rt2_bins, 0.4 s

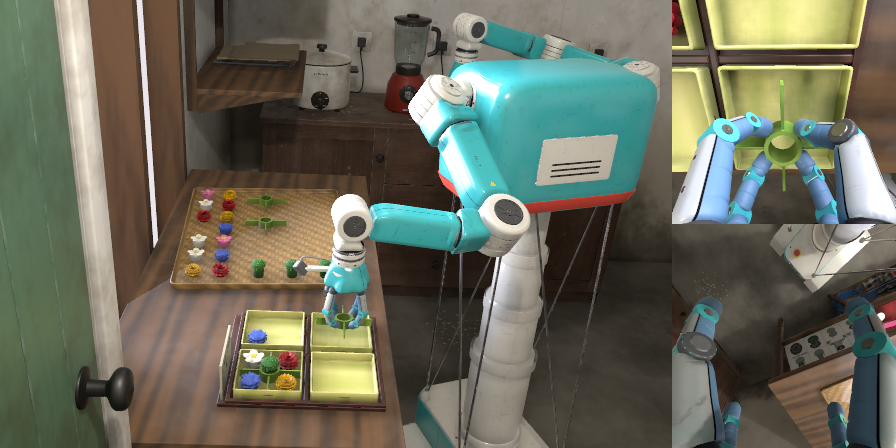R 353 21 280, 0 0 -100, 0 100 0, 126, tips 0 -73 123, 72 0 123, 0 72 123, -72 0 123. L -224 554 57, 2 1 -100, 90 44 2, 30, tips 0 20 123, 22 0 122, 0 -23 123, -22 0 123. Base. Camera -1272 978 792, 84 -32 -43, -33 -94 5

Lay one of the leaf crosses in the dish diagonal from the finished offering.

0 128 128 128 128 128 128 0 128 128 128 128 128 128 128 128 128 128 128 128 130 130 115 128 128 125 225 128 128 128 128 128 128 128 128 128 128 128 128 128 128 128
